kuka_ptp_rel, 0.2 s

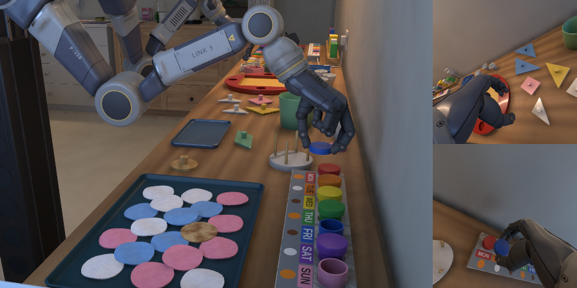R joints -6 47 5 68 -10 -78 11, 664 -183 100, 0 1 -100, 99 -17 0, 35, tips 15 21 124, 24 71 125, 6 71 125, -10 42 56, -22 41 51. L joints 77 32 -30 110 31 -100 -10, 381 480 143, 0 0 -100, -94 -35 0, 49, tips 15 -15 124, 24 -79 125, 6 -79 125, -10 -40 66, -21 -39 60. Torso joints 546. Base. Camera 650 -976 384, -21 91 -35, 98 22 -1

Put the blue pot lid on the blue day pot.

R: PTP_REL {A1 4.77, A2 0.47, A3 1.44, A4 -1.61, A5 2.56, A6 1.67, A7 -5.62}
R: GRIP(20.3)
L: GRIP(48.5)
